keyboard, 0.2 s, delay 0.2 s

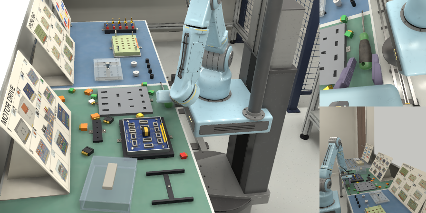R 84 812 1319, -13 61 78, 99 0 17, 40. Base. Camera 852, 2 54 84, 100 -4 0

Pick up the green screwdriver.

> f1 w1
